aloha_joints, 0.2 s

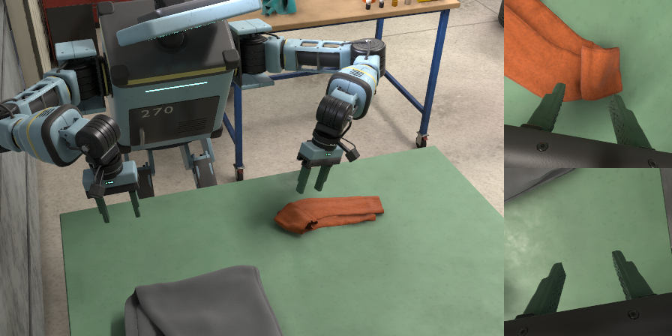R joints 129 39 -82 86 99 -98 -123, 574 -216 174, 2 11 -99, -15 -98 -11, 58. L joints 132 60 -99 107 103 -73 64, 518 261 96, 10 -29 -95, 30 -90 31, 55. Torso joints 350. Base. Camera 1702 -267 1091, -77 24 -59, 30 95 0
[2.309, 1.043, -1.724, 1.865, 1.803, -1.271, 1.111, 0.50, 2.260, 0.685, -1.435, 1.502, 1.726, -1.711, -2.144, 0.53, 0.350, 0.000, 0.000, 0.000]

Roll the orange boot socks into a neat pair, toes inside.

[2.321, 0.973, -1.746, 1.849, 1.756, -1.309, 1.222, 0.51, 2.260, 0.685, -1.435, 1.502, 1.727, -1.711, -2.145, 0.53, 0.350, 0.000, 0.000, 0.000]
